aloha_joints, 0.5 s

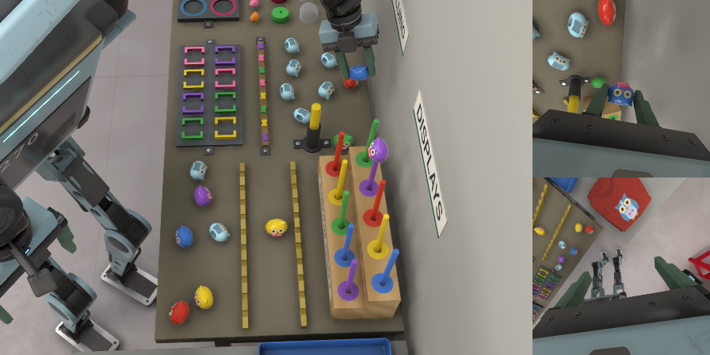R joints 131 49 -66 117 -62 115 -103, 370 -224 397, 0 0 -100, 0 -100 0, 110. L joints 102 91 -84 105 -94 60 129, 470 531 154, 40 -5 -91, 84 41 35, 43. Torso joints 427. Camera 810 -339 1206, -29 44 -85, 83 56 0
[1.784, 1.585, -1.469, 1.825, -1.647, 1.049, 2.245, 0.40, 2.283, 0.847, -1.159, 2.044, -1.075, 2.013, -1.789, 1.00, 0.427]

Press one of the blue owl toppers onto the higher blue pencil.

[1.986, 1.402, -1.426, 1.935, -1.738, 1.356, 1.562, 0.36, 2.283, 0.848, -1.158, 2.045, -1.074, 2.013, -1.789, 1.00, 0.427]
